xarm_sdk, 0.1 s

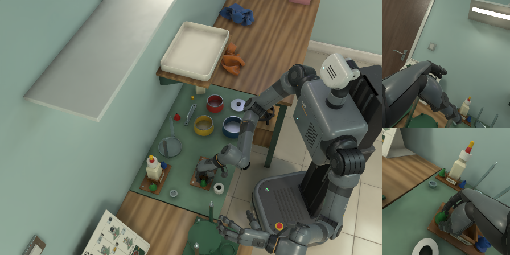R 573 15 37, 10 20 -97, 89 -46 0, 11, tips 17 27 124, 25 64 125, 6 45 63, -14 43 57. L 525 332 337, 32 -89 -31, -91 -20 -36, 96, tips 17 13 122, 29 -106 124, 6 -107 125, -18 -107 121. Base. Camera 734 793 1564, -9 -58 -81, -98 19 -3
right.set_servo_cartesian([572.9, 15.4, 37.1, -179.9, -12.9, 62.6])
right.set_gripper_position(95)
right.move_thumb(16.6, 27.1, 123.8)
right.move_index(25.0, 63.9, 125.2)
right.move_middle(5.6, 44.8, 63.2)
right.move_ring(-13.5, 42.8, 56.8)
left.set_servo_cartesian([525.2, 331.6, 337.5, -131.1, -61.6, -122.7])
left.set_gripper_position(850)
left.move_thumb(16.8, 12.6, 122.0)
left.move_index(29.1, -105.9, 123.5)
left.move_middle(5.6, -106.9, 124.6)
left.move_ring(-18.0, -107.0, 121.0)
base.move(0.0, 0.0, 0.0)

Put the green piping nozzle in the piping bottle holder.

right.set_servo_cartesian([570.8, 8.2, 52.9, -180.5, -13.6, 61.1])
right.set_gripper_position(172)
right.move_thumb(16.6, 19.6, 123.8)
right.move_index(25.5, 72.4, 125.2)
right.move_middle(5.6, 44.8, 67.2)
right.move_ring(-13.5, 41.8, 59.8)
left.set_servo_cartesian([525.1, 331.5, 337.6, -131.1, -61.6, -122.7])
